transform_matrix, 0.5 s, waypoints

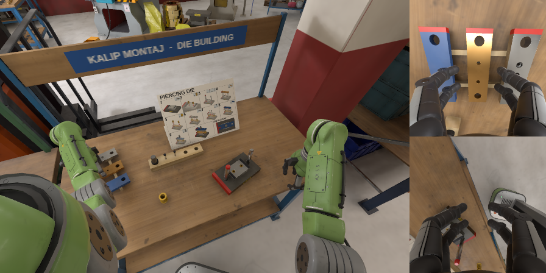R 503 -219 188, 0 0 -100, -96 -27 0, 37, tips 18 -26 146, 18 27 147, -18 27 147, -18 -27 147. L 402 610 66, 0 -1 -100, 66 75 -1, 68, tips 19 42 147, 18 -42 147, -18 -42 147, -18 42 147. Base. Camera 108 22 816, 62 16 -76, 25 -97 0
right matrix: 0.270 -0.963 -0.002 0.503 -0.963 -0.270 -0.001 -0.219 0.000 0.002 -1.000 0.188; gripper: 0.037; thumb: 0.018 -0.026 0.146; index: 0.018 0.027 0.147; middle: -0.018 0.027 0.147; ring: -0.018 -0.027 0.147
left matrix: -0.755 0.656 -0.005 0.402 0.656 0.754 -0.012 0.610 -0.004 -0.012 -1.000 0.066; gripper: 0.068; thumb: 0.019 0.042 0.147; index: 0.018 -0.042 0.147; middle: -0.018 -0.042 0.147; ring: -0.018 0.042 0.147
base: 0.000 0.000 0.000

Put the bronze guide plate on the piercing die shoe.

right matrix: 0.270 -0.963 -0.002 0.503 -0.963 -0.270 0.000 -0.220 -0.001 0.002 -1.000 0.188; thumb: 0.018 -0.027 0.146; index: 0.018 0.027 0.146
left matrix: -0.756 0.655 -0.004 0.407 0.655 0.756 -0.003 0.605 0.001 -0.005 -1.000 0.026
